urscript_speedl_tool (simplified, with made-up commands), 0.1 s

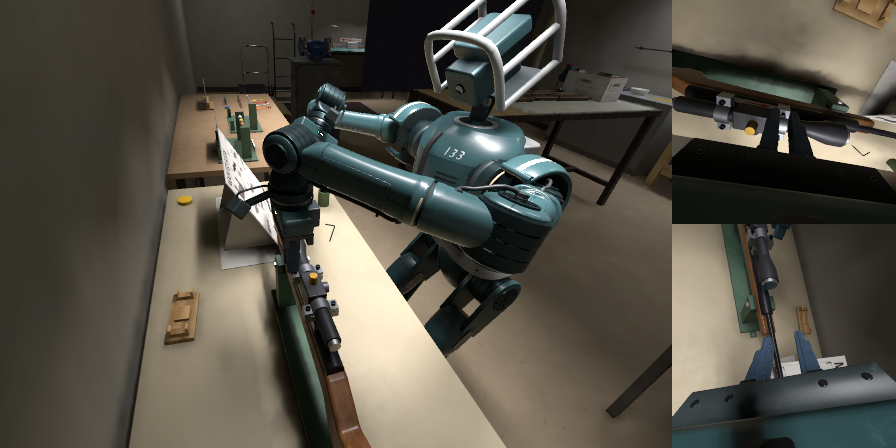R -67 332 708, -31 69 -66, -77 -59 -25, 30. L -54 380 448, 0 100 0, -33 0 94, 13. Base. Camera 629, 4 55 83, 100 -7 0

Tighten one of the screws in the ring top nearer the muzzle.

right: speedl(in_tool([0.000, 0.000, 0.000, 0.00, 0.00, 0.00]), a=5)
right: rq_move(185)
left: speedl(in_tool([0.000, -0.001, 0.056, 0.00, 0.00, 0.00]), a=5)
left: rq_move(225)
set_base([0.000, 0.000, 0.00])
